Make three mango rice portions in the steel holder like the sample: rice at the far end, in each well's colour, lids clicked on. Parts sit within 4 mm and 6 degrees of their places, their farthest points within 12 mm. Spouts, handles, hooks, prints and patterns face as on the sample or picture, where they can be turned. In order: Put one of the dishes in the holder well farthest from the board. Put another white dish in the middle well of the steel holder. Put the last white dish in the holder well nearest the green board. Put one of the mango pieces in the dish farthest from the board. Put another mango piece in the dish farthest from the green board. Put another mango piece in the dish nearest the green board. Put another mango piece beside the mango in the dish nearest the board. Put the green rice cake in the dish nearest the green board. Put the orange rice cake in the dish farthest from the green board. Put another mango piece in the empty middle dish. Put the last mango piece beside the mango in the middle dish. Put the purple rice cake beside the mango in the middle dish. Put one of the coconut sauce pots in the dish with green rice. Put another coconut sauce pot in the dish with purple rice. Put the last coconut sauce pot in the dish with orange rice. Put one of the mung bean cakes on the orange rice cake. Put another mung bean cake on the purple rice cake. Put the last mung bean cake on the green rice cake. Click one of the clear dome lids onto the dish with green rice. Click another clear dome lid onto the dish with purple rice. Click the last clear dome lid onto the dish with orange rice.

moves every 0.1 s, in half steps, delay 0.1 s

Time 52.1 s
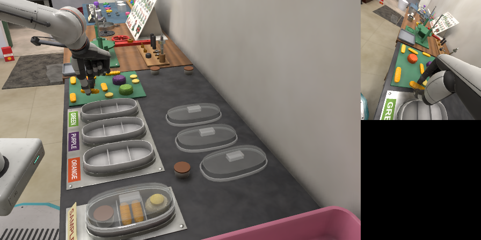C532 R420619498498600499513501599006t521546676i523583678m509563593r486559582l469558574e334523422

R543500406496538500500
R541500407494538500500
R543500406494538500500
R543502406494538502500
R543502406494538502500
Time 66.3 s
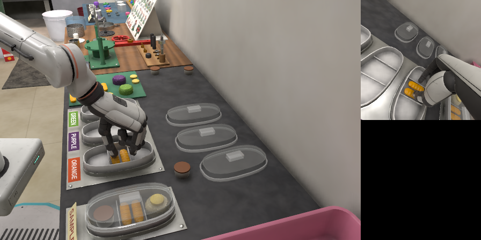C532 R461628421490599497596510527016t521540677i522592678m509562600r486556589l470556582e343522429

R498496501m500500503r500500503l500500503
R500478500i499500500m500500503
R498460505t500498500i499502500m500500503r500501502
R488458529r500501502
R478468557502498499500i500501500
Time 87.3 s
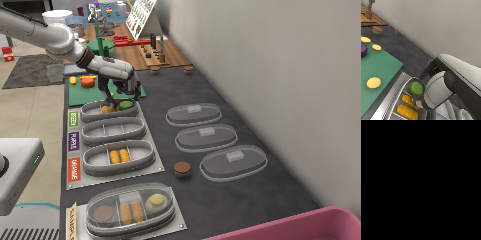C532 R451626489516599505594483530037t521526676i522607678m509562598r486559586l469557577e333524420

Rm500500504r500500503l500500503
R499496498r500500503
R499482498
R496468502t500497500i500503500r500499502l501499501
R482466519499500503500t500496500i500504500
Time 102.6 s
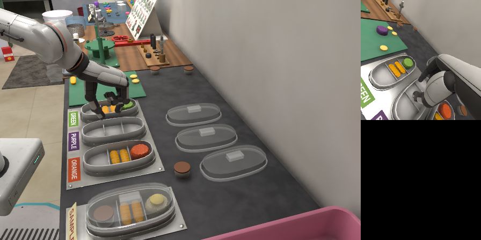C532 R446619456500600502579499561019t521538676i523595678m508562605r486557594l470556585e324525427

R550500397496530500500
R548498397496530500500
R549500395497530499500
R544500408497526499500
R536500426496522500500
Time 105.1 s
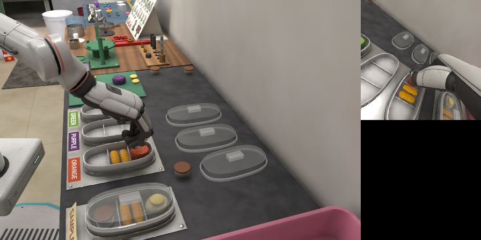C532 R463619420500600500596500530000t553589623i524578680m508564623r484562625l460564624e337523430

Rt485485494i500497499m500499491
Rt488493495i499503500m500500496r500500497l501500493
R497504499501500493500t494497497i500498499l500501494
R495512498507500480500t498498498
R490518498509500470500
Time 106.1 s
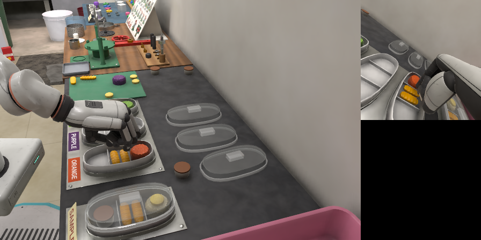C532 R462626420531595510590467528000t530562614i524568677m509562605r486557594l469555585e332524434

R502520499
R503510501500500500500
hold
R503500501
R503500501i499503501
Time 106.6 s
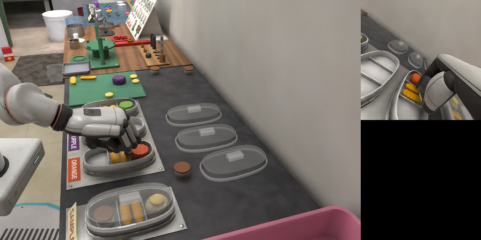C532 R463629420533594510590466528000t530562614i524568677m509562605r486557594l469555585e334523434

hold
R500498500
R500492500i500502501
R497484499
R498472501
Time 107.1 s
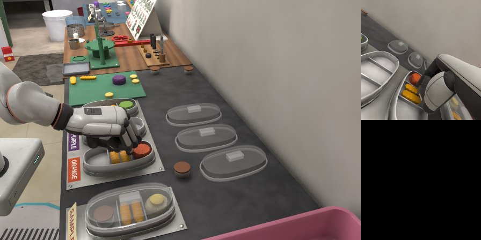C532 R463627420533594510590466528000t530562614i524572678m509562605r486557594l469555585e333524434

R503462501498500505500i501496499
R516460502495498515500
R527464502495498524500i500496499
R541472500492500527500
R555482501491502530500
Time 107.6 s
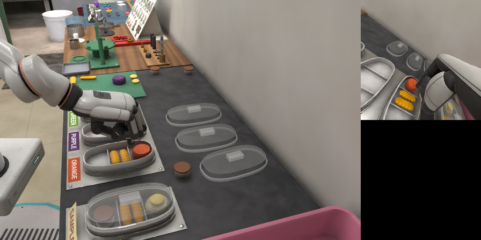C532 R467619420520598507593478529000t530562614i525568677m509562605r486557594l469555585e333524433

R555490501490500528500
R548494500492500523500
R530494498495502513500
hold
hold
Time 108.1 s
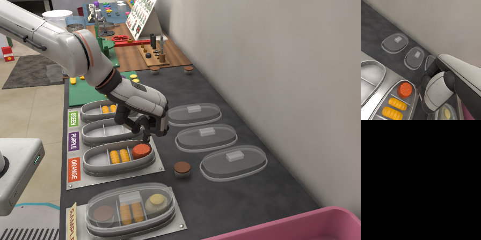C532 R478617420499600500596501529000t530562614i525566676m509562605r486557594l469555585e351522427

hold
hold
hold
Rt500500501i499504501
Rt500502514i499513504
Rt496484547i496543507
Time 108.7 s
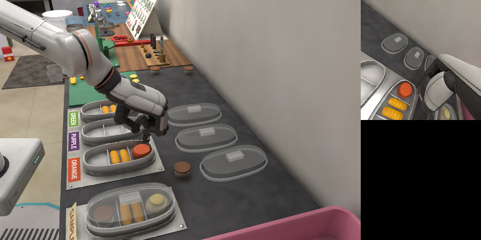C532 R477617420500600500596500529000t530562615i525567676m509562605r486557594l469555585e350522427

Rt491447561i494569502l501500500
Rt492423543i498567496
Rl501500500
Rt500476500
Rt500492498
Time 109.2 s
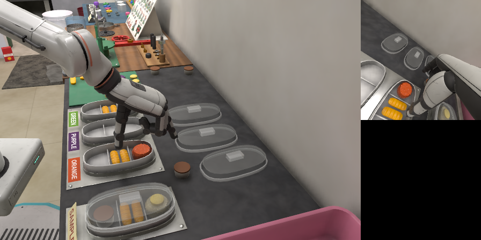C532 R477617420500600500596500529093t521489677i521646677m509562605r486557594l469555585e350522427

Rt500496499
hold
R494500507500498500500t500507501i500496502
R485500526500492500500t500512502i500490502
R472498547500486500500t500514501i500490501
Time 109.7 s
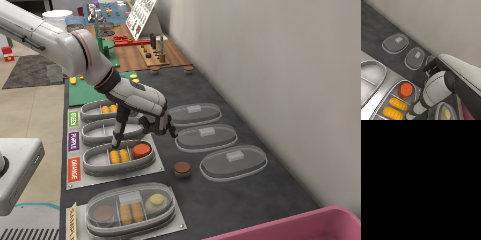C532 R476617422500600500595500532090t521491676i521643678m509562605r486557594l469555585e349522427

R461498566500480500500i500489500
R454500576500478500500i500489500
R452502581501476502500i500488500
R454500580501476502500t500501498i500488500
R453500578503476501500t500508500i500489500
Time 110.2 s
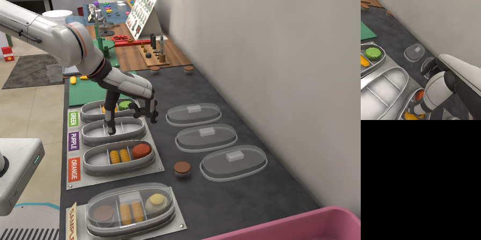C532 R465617441500600499587500549072t521500677i521626678m509562605r486557594l469555585e341523429

R451500579503476501500t500511500i500488500
R453500578503478501500t500511500i500488500
R454500580503476501500t500510500i500488500
R454500580503476501500t500510500i500488500
R454500580503476501500t500510500i500488500
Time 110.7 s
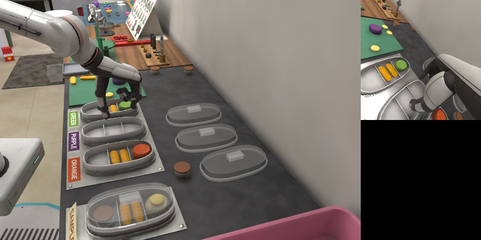C532 R453617463501600499574500567048t521515677i521607678m509562605r486557594l469555585e333523427

R453498578503478501500t500510500i500494500
R453500578503478501500t500511500i500494500
R454500580503476501500t500511500i500496500
R455500580503476503500t500512500
R454500580503476503500t500503499i500495499m500500499r500501499l501501499
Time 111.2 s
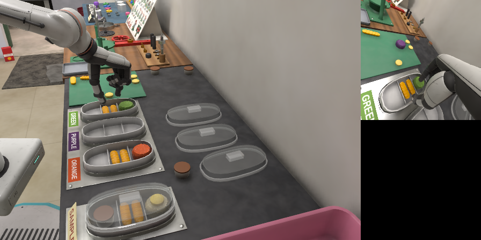C532 R440617485501600499558500582026t521531677i522596678m509562605r486557594l469555585e330524423

R453500578503476501500t500501500i499499500m500500501l501500500
R453500578503476501500t500499500m500500501
R455500580503478501500t500505499i500497499m500500499r500500499l500500499
R455500580503478501500t500502500i500499500m500501500r500500501l500501500
R454498580503476501500i500499500l500501500
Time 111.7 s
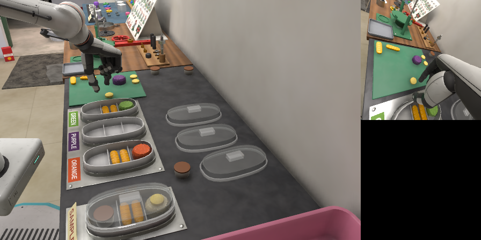C532 R427618507501600499538501592020t521536676i522594678m509562604r486557593l470555584e335523421

R453498578503476503500t500503499i500496499m500500499r500500498l500500499
R454500580503476503500t500502500i500501500m500500501r500499500l500499500
R454500580503476501500
R454500580504478500500i499503501r500500501
R454500580504478500500
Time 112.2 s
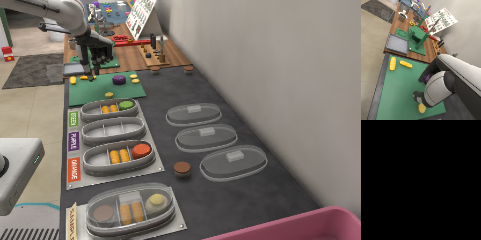C532 R413618532501600499514501599019t521538676i522595678m509562605r486557594l469555584e345522427

R455504578503478501500
R453508578503476501500
R459516572503478503500
R469522554503482503500
R481524536503488501500
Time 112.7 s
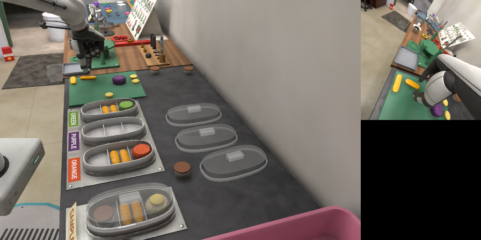C532 R402622551500600498493502600019t521538677i521595678m509562606r486557594l469555584e353523438

R492512516
R499502503
R499498498503500501500
hold
hold
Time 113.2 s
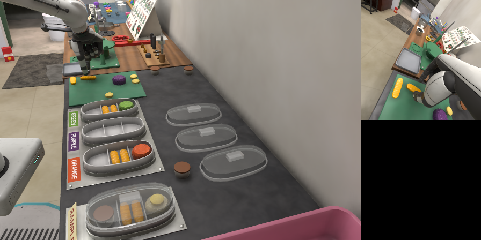C532 R400623554500600500491500600019t521538677i521595678m509562606r486557594l469555584e354524440

R503510497i501499499m499500500
R503522497
R501532497
R501532497t500503500i500499500
R501522497t500508500i500493501
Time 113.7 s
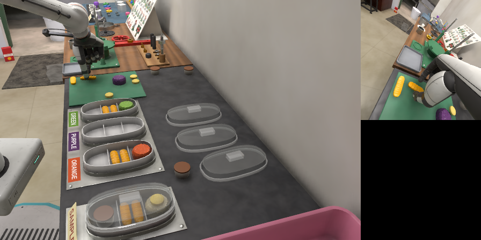C532 R401629553500600500491500600018t521538676i523594678m508562606r486557594l469555584e355524441

R499510498t500511500i500491501
R499502498t500511500i501489500
Rt500502500i500497499
Rt501504498i501494497m500500496r500501497l501501497
Rt500505498r500500496l501501496
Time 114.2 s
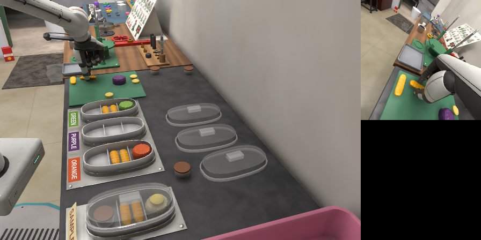C532 R401631553500600500491500600006t521547677i523586678m508562605r486557593l470555584e356524442

Rt500507498i500494499m501500495r500500496
Rm501500495r500500496l501501496
Rr500500496
Rm500500496r499500496l500501497
R499494498m500500496r499501496l500501497
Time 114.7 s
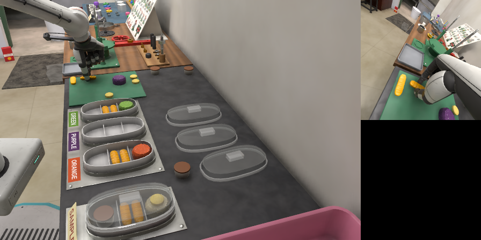C532 R401631553500600500491500600005t521548676i522585678m509562598r486557587l470557578e356524442

R499472498
R501448493500502500500t501507498m500500496r500501497l500501497
R515444468500514500500
R527456436498526501500m500501497r500502498
R537476413496534502500
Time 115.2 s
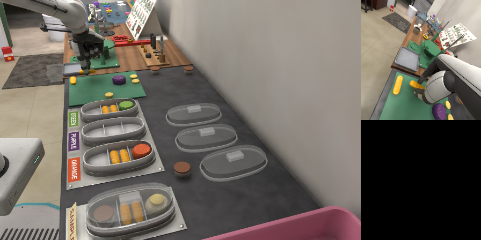C532 R403622549500600500499500600005t521548676i522585678m509563593r486558582l469558574e353523437

R542490404496536502500
R542498400496536502500
R542500400496538502500
R544502399494538500500
R545500396494538500500
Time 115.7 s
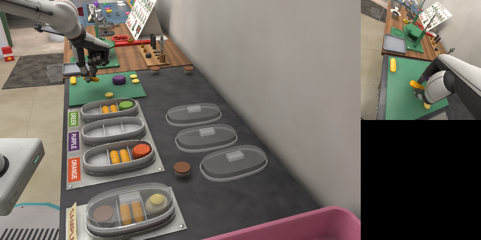C532 R414619522497600499533502594005t521548676i522585678m509564591r486560582l469558574e340523422

R543500397494536502500
R543500397494538502500
R546502398492538501500
R545500396492538501500
R545500396494536500500
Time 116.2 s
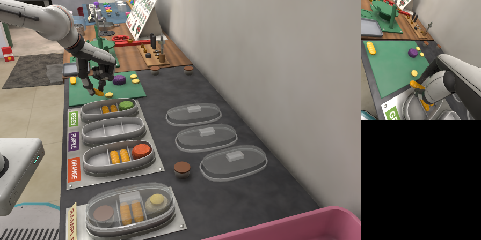C532 R426619495494600498564505576005t521548676i522585678m509564591r486560582l469558574e328525417

R545500396494538500500
R545502396492538501500
R543502397492536501500
R546506398494538500500
R543512402494536500500
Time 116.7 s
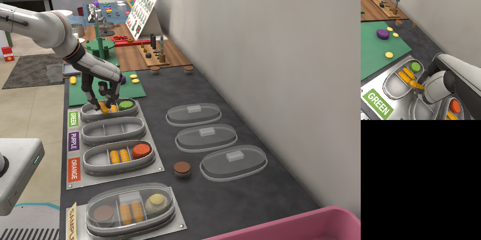C532 R438619467491600499587509549005t521548676i522585678m509564591r486560582l469558574e321526421

R534520421494530500500
R524524444494522500500
R512518471
R503506492495504498500
hold
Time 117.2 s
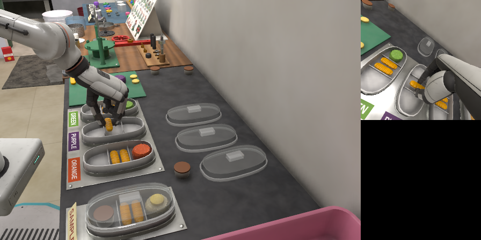C532 R445624452490599498595511529005t521548676i522585678m509564591r486560582l469558574e323525425

hold
R501508497
R499518498500498500500
R499522498
R499520498t501504499i501495499
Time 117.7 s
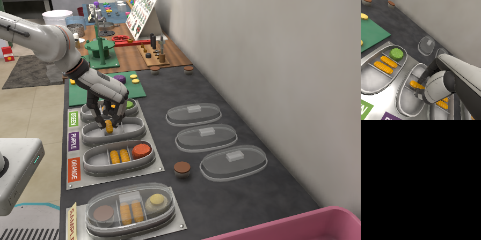C532 R444627452490599497595510530005t521548676i522585678m509564591r486560582l469558574e324525425

R500514500t500501500i500498500
R500508500t500499500i500501500
R499504498t500499500i500501500
Rt500498500i500502500
Rt500498500i499503500
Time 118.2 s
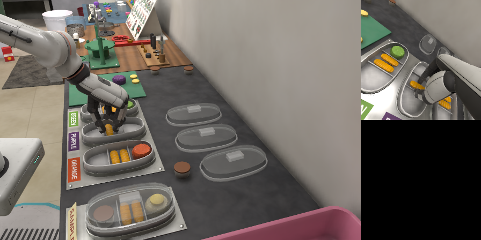C532 R444630452490599497595511530008t521546676i522587679m509564591r486560582l469558574e325525425

Rt500495500i499506500m500499502r500499502l500499502
Ri499505499m500499507
Rt500496500m500500506r500496505l501496505
Rm499500506r500499508l501498507
Rm499501505
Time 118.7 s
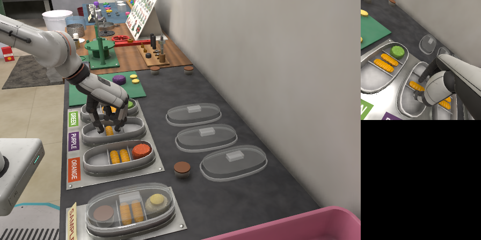C532 R444630452490599497595510530016t521541676i522593678m509563598r486556587l469555579e325525425

Rm500500503r500501505l500501504
Rm500500503r500500503l501500502
R500500500m500500503r500500503l501500502
hold
R500500500m500500503
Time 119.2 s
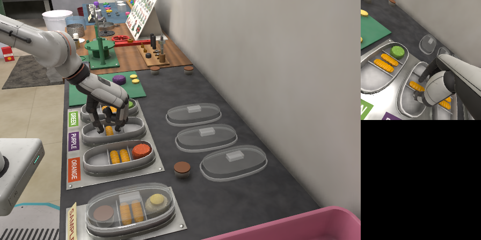C532 R444630452490599497595510530016t521540676i522593678m509563603r486557594l470555584e325525425

hold
hold
R500474500
R497450503t501498500i500501500
R480448530
R462464559502500499500
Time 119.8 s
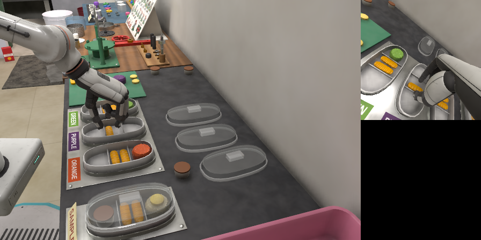C532 R444624452490599497595510530017t521540676i522594678m509562605r486557594l470555584e323526425

R454480582501500497500t500499500
R452494592501498497500
R445500591
R435502588
R435500588504500498500
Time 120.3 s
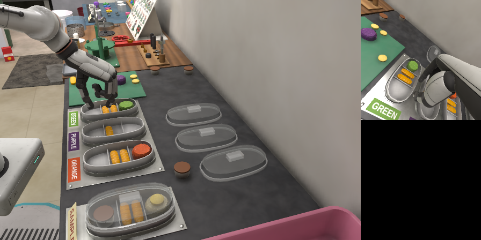C532 R432619474493600497595508530019t521538676i522594678m509562605r486557594l470555584e318528413

R439500591
R441502592504498500500
R444502593
R441502592503498501500
R441502592502498499500
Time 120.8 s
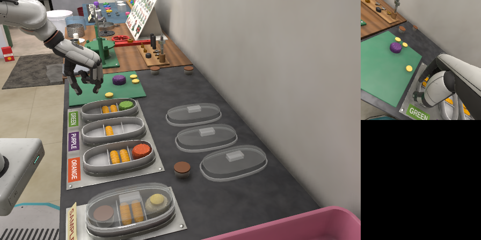C532 R416619499496600498595505530019t521538676i522594678m509562605r486557594l470555584e329527404

R443502591
R443502591503500501500
R441502592504500500500
R442502589504498498500
R442504589
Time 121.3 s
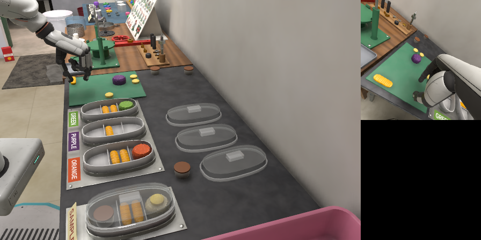C532 R398619527499600499595501531019t521538676i522594678m509562605r486557594l470555584e344523419

R444510589
R457518568503498501500
R471522545
R487514521503500501500
hold
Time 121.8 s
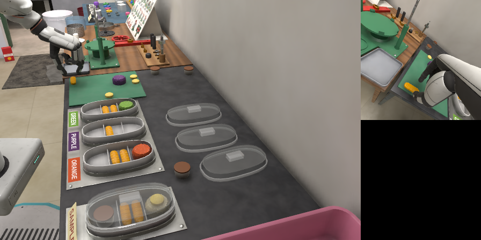C532 R387623545501600499595500532019t521538676i522594678m509562605r486557594l470555584e347523433

hold
hold
hold
hold
hold
R501498497
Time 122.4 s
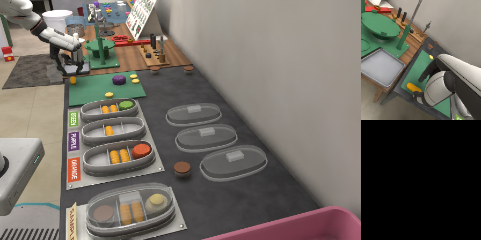C532 R387624546500600500595500531019t521538676i522594678m509562605r486557594l470555584e347523434

hold
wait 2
R501512497500498500500
R501524497
R500530500
R500530500t500502500i500498500
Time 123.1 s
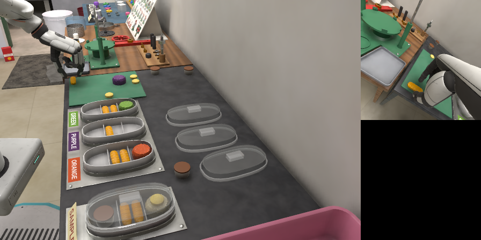C532 R387627546500600500595500532019t521538676i522594678m509562605r486557594l470555584e347523435

R499522498t500508500i500492500
R501510497t500512500i501489500
Rt500511500i501489500
Rt500501499i500497499r500500499
Rt500503498i500495498m500499496r500500496l500501497
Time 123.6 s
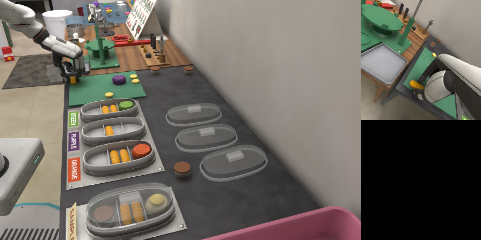C532 R387631546500600500595500532006t521547677i522586679m509562605r486557594l470555584e347523437

Rl501500496
Rt501507499i501495499m500500495r500500496l501501496
Rm500500495r500500496l501501496
Rr500500496
Rm500500496r499501496l500501497
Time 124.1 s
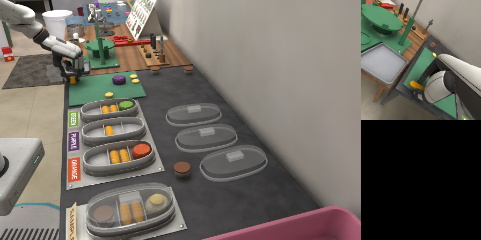C532 R387631546500600500595500532005t521547677i523585678m509562598r486557587l470557578e347523437

R499496498m500500496r499501496l500501497
R499472498
R504448494m500500496r500501497l500501497
R522446469
R541458442499500503500
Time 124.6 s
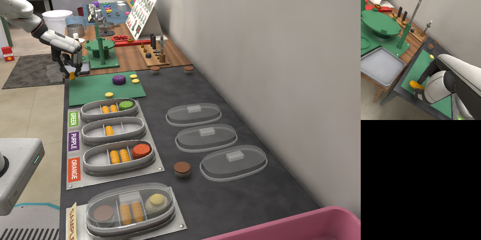C532 R388624545500600500595500532005t522547677i523585678m510562593r486559583l469558574e347523434

R554476421m500501499r500502499
R560490412499500503500
R565498407499502503500
R566498409
R563498408498502501500
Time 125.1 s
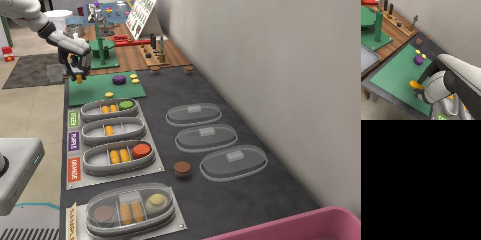C532 R405620521497600500595503532006t522547677i523585678m510563592r486560581l469559574e340524413

R563498408496502502500
R563498408
R563500408498500501500
R565500407498502501500
R565500407496502500500
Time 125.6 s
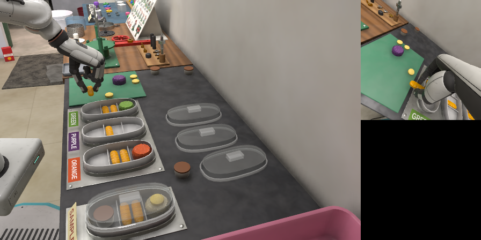C532 R420620498494600500595506532006t522547677i523585678m510563592r486560581l469559574e330526408

R565498407496502500500
R563498408
R565498407498502501500
R565500407496502502500
R566504409
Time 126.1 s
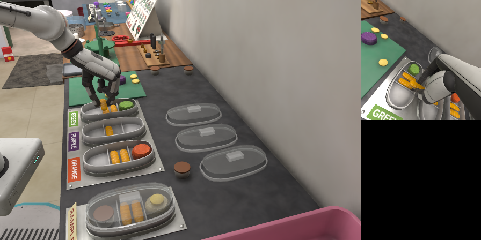C532 R438619473491600499595509530006t522547677i523585678m510563592r486560581l469559574e322527416

R563506413496500502500
R550512429
R535518448
R517512473497502499500
R505504491
